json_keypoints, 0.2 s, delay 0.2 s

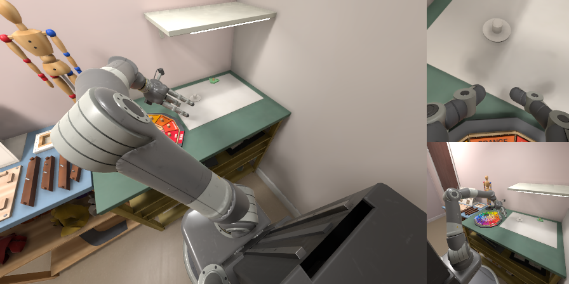R 653 -28 87, 21 -57 -80, -92 -39 4, 34, tips 0 -30 176, 30 124 158, 0 27 178, -30 124 157. Base. Camera 4 118 556, 52 -32 -79, -52 -85 0
{"arm": {"points": [627.8, 39.5, 182.9, 677.5, -17.9, 86.2, 627.9, -38.8, 88.1], "thumb": [0.0, -29.8, 175.6], "index": [30.3, 123.5, 158.1], "middle": [0.0, 27.4, 178.2], "ring": [-30.3, 124.2, 157.0]}, "base": [0.0, 0.0, 0.000]}

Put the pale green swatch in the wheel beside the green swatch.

{"arm": {"points": [651.2, -78.1, 181.3, 720.0, -110.2, 84.6, 682.6, -149.1, 85.9], "thumb": [0.0, -29.9, 175.6], "index": [30.3, 125.4, 156.8], "middle": [0.0, 27.5, 178.1], "ring": [-30.3, 124.3, 156.9]}}
